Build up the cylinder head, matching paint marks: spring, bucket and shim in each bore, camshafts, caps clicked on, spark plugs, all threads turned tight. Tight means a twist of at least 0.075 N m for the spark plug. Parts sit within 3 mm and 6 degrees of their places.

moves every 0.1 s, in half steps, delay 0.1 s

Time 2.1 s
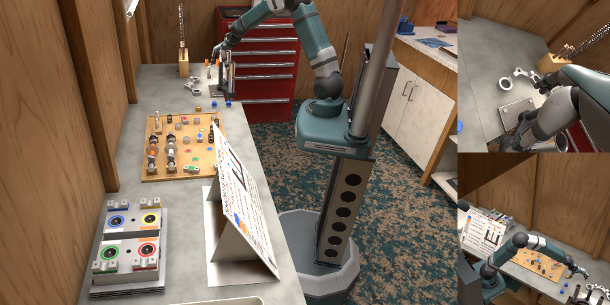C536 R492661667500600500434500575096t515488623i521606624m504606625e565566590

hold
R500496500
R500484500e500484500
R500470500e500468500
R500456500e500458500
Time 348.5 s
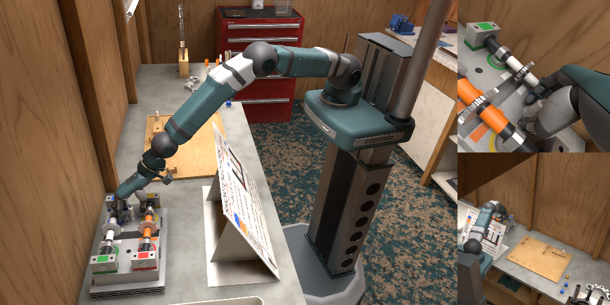C536 R433685429502599487404498471024t514527624i523567626m506565625e522585481

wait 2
R492496501m498516502
R492478501t501501500
R492460499
R494450495
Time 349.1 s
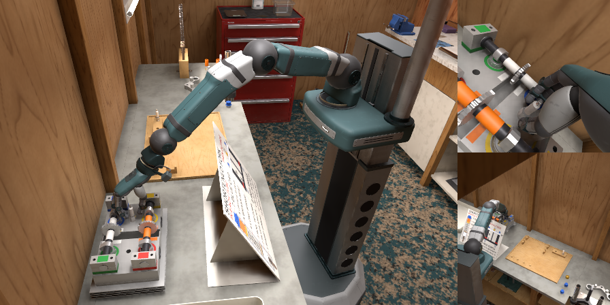C536 R432681430503599487404499472028t515527624i523567626m505575626e523582482

R500450496m500506501
R502452496m502491500
R502466498m502487499
Rm501488498
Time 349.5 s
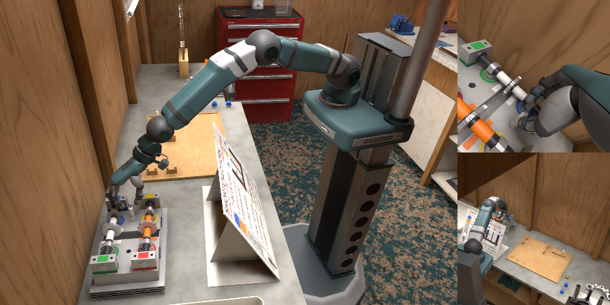C536 R432672429504599487404500472027t515527624i523567626m506573627e525576482

hold
R500500502
R500500502m500499500
Rt500498501i500503501m500498499
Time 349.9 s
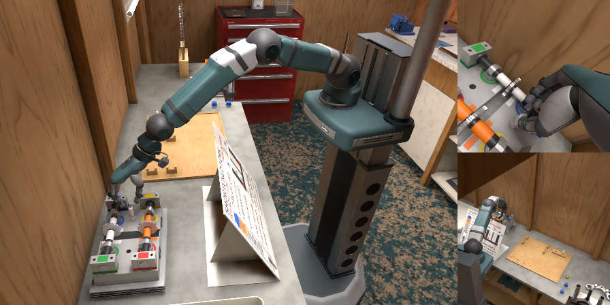C536 R432671429504599487404500471024t515527624i523567626m506567625e525576482

Rt500488502i499514502m499488491
Rt500474501i497528501m499481475
Rt500469499i493532498m500479458
Rt500472497i493524496m501489462
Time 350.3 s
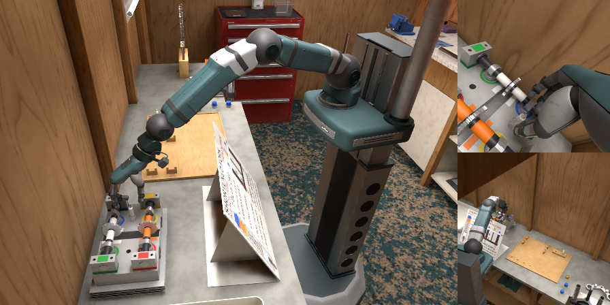C536 R432671429504599487404500471050t515505626i520594627m505546599e525576482

Rm501499478
Rm500500491
Rm500500496
Rt500504501i499498501
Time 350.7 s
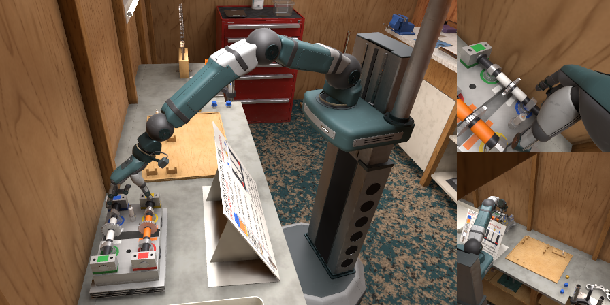C536 R432671429504599487404500471071t515488623i516605624m506543575e525576482

R501492516500502500500t500515501i499489501m500500499
R503484536500504500500t500515501i500489501
R504472565502506500500t500512500i500487500
R504464591502508500500t500510500i500488500
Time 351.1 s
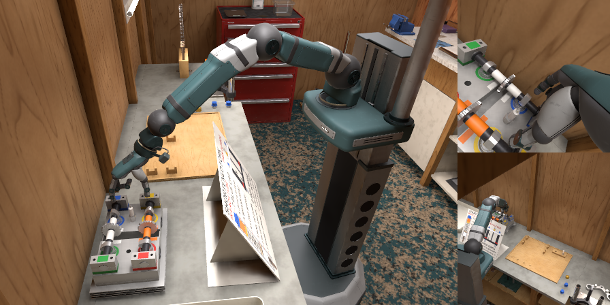C536 R432667439503599488403500475047t515505625i515590625m506544574e526570486

R504464611502512500500t500512500i500487500
R505468623502514500500t500513500i500487500
R502478631504516500500t500510500i500488500
R500488635504516500500t500509500i500489500
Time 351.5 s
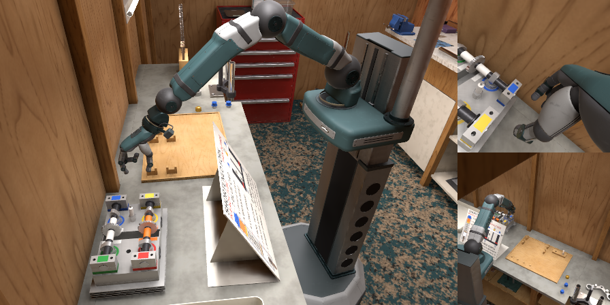C536 R433662462501599489401499484027t515517625i515576625m506544574e529558497

R498498634504518500500t500507500i500495500
R496506634504518498500t500502500i500496500
R496514634504518498500i500499500
R494518636504518500500t501506499i501492499m500500499
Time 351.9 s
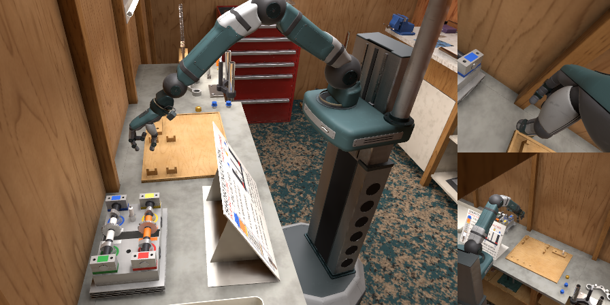C536 R432663493500600492400500499019t515522625i515570625m506543574e529555508

R492524636504518500500t500502500i500498500m500500501
R490528634504518500500t500501500i500501500m500500501
R490530632504518500500m500500501
R490532634504518498500
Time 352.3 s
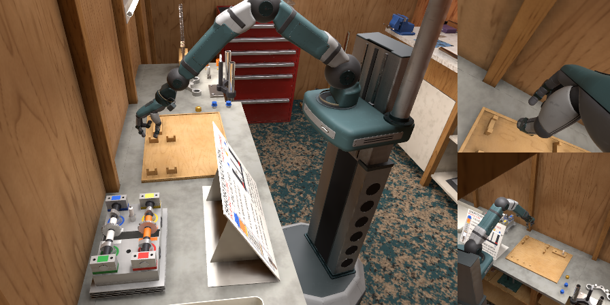C536 R431668517499600494401499511016t515525625i516569625m506543575e526558520

R488530633504518498500
R488532633502518500500
R486530633502518500500
R486528633504518500500
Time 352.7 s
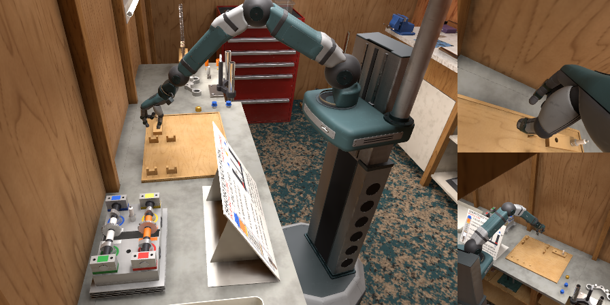C536 R428675545499600496403500524017t515524625i516569625m506543575e523565532

R486526633504516500500
R486524633504516500500
R484520633502516500500
R484516633502514498500
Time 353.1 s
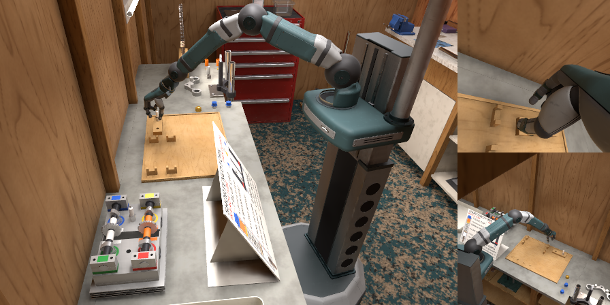C536 R424680573499600498407500536017t515524625i516569625m506543575e521576544

R484512627504512498500
R485508617504512500500
R489504595502510500500
R494502570502508500500
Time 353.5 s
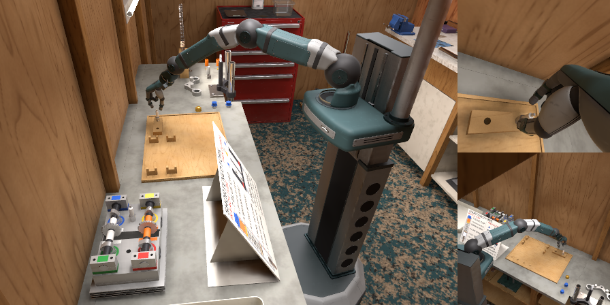C536 R421682597501600499410501544017t515524625i516569625m506543575e520591554

R496502540
R499500516
hold
hold
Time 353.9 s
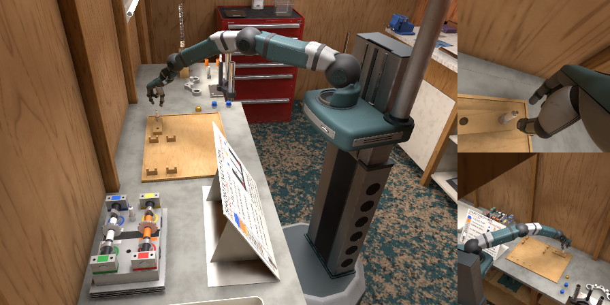C536 R421682603500600500411500545017t515524625i516569625m506543575e521595556

R497516494
R495530489500498500500
R495538489
R497534494
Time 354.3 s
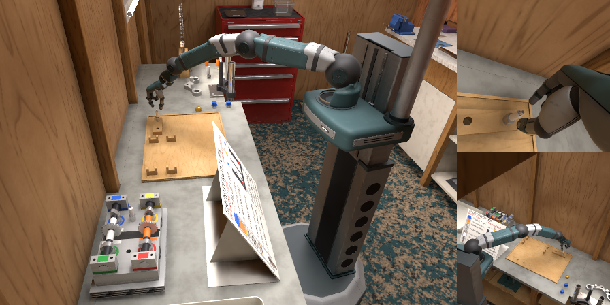C536 R420687601500600500410500544017t515524625i516569625m506543575e520600556

R500534498
R500532500
R500520500
hold
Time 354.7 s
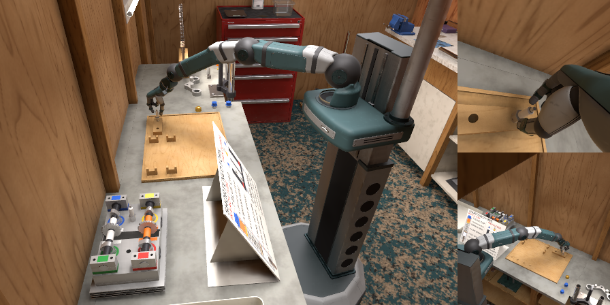C536 R420694601500600500410501544017t515524625i516569625m506543575e519605556

hold
R500500500t500506500i500496500
hold
Rt500506500i500496500
Rt500505500i500496500
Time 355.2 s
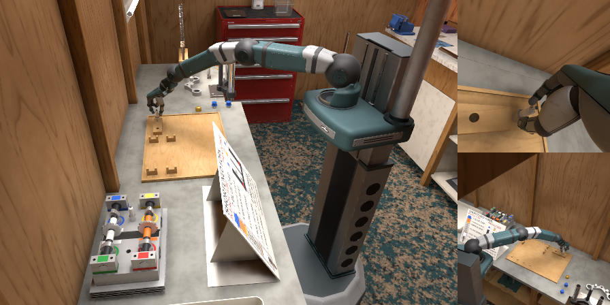C536 R420694601500600500410500544011t515529625i516566625m506543575e519605556

Rt500504500i500496500
Rt500505500i500496500
Rt500505500i500495500
Rt499505500i500495500
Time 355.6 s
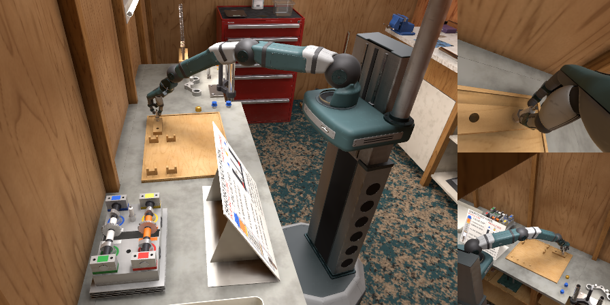C536 R420694601500600500410500544003t516534625i516562625m506543575e519605556

Ri500495500
Rt500505498i500496498m500500499
Rt501510496i501492496m500500497
Rt502514494i502488495
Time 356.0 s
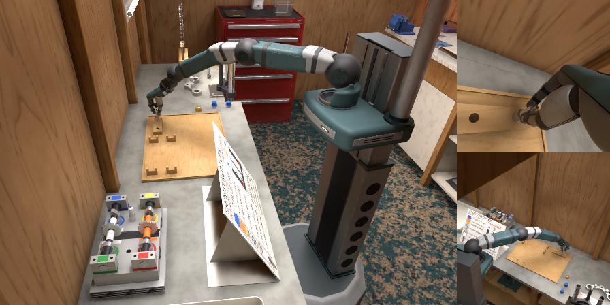C536 R420694601500600500410500544001t515536625i516560625m506543574e519605556

Rt502513495m500500497
Rm500500497
Rt501511496m500500497
Rm500500497
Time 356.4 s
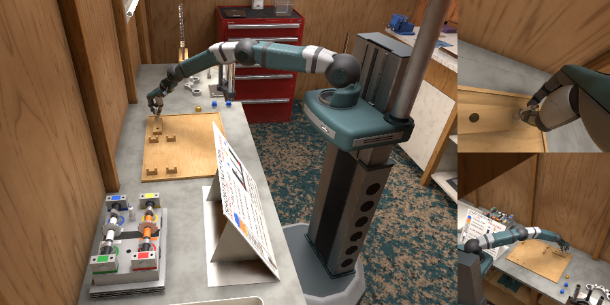C536 R420694601500600500410500544000t516537624i516560625m506544570e519605556

hold
R500496500m500500497
R500486500
R500472500m500500497
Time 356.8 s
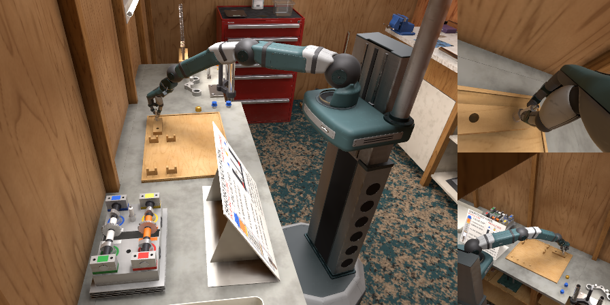C536 R419693601500600500410500544000t516537624i516559625m506544567e519604556

R502464500
R502460500m500500497
R502452500
R502436498
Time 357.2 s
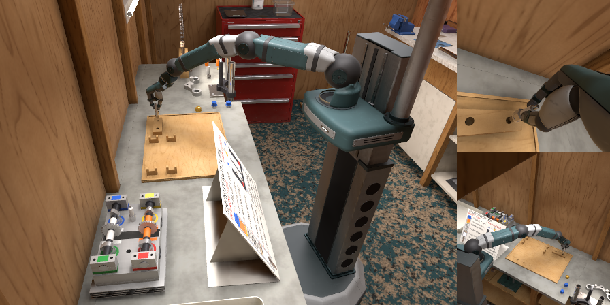C536 R420684601500600500410500544000t516537624i516559625m507544563e520596555

R510414497
R519396494
R525382492
R527378490
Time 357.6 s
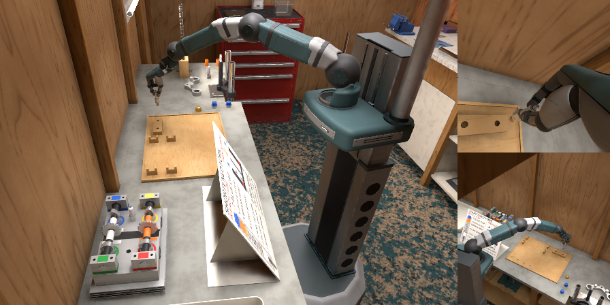C536 R424660600500600500410500545000t516537624i516559625m507544563e524578554

R527376490
R527376492
R527376492500502500500
R527376490
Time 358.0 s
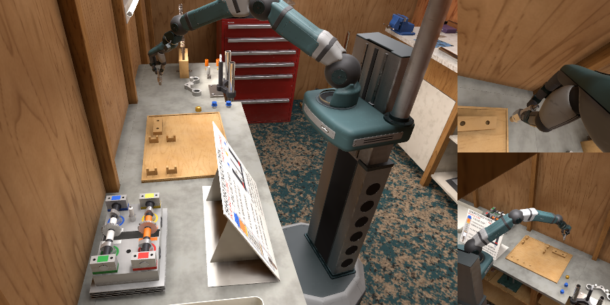C536 R429637598499600500411499545000t516537624i516559625m507544563e532560550

R525384492
R523398494
R516422495
R512446495
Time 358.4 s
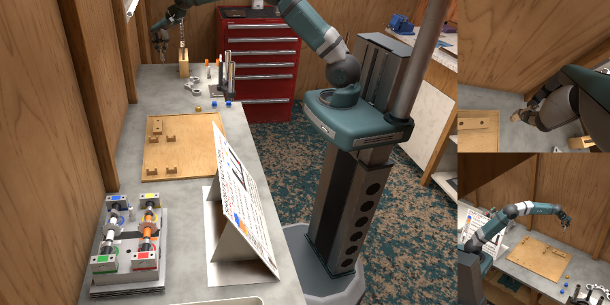C536 R434615596499600500411499545000t516537624i516559625m507544563e539550547

R506474497
hold
hold
hold
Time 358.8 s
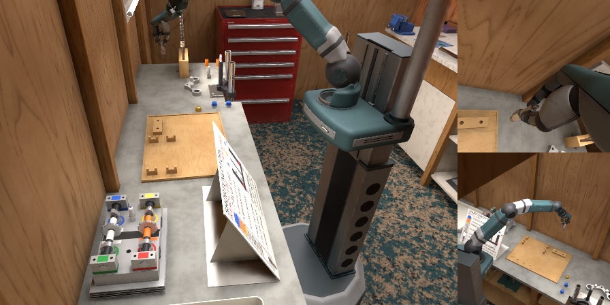C536 R434611596500600500411500545000t516537624i516559625m507544563e540548546

hold
R500498500 B496500503
B486500512
B471499526
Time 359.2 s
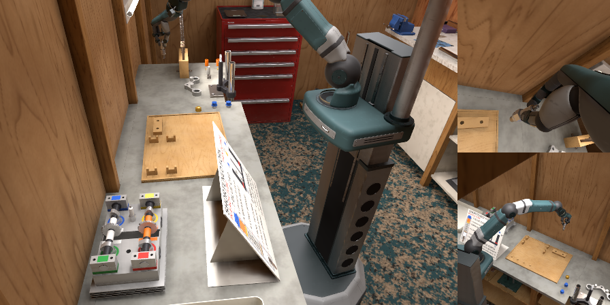C536 R435612594500600500410500544000t516537624i516559625m507544563e542549546

R506496499 B457498538
B447498545
B442498548
B442497549
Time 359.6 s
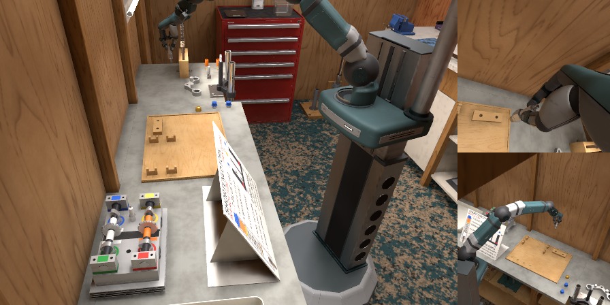C536 R448611579500600500405500532000t516537624i516559625m507544563e560549545

B448498546
B457498536
B471499525
B486500512
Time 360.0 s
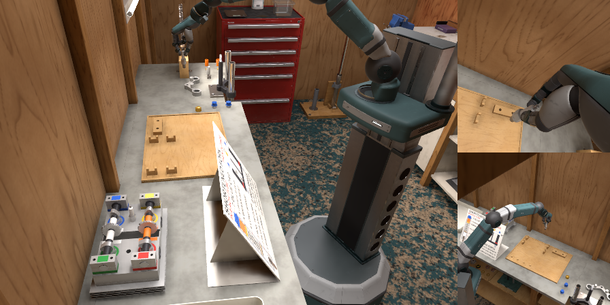C536 R461611566499600500402499521000t516537624i516559625m507544563e575548545

R496502501 B497500505
B501500511
B501500522
R503498499 B500500533
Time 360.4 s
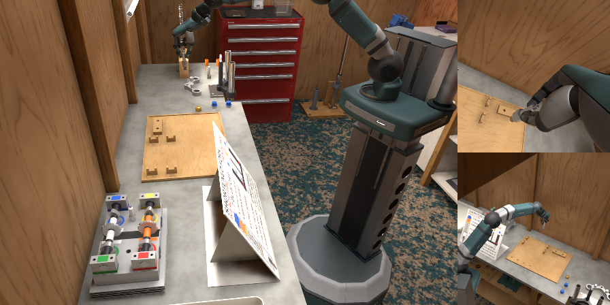C536 R460611560500600500402500518000t516537624i516559625m507544563e576548543

R501500496 B500500542
B500500550
R499500497 B500500558
B500500564
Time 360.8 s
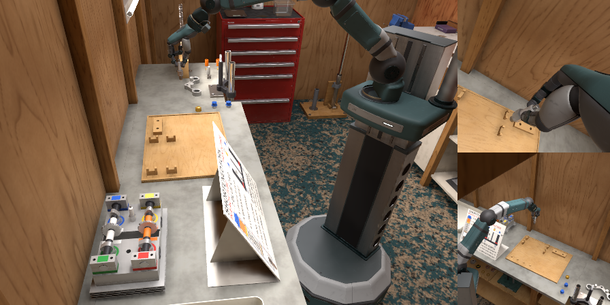C536 R459612533500600500400500504000t516537624i516559625m507544563e576549532

B500500570
B500500574
B500500578
R501498498 B500500581
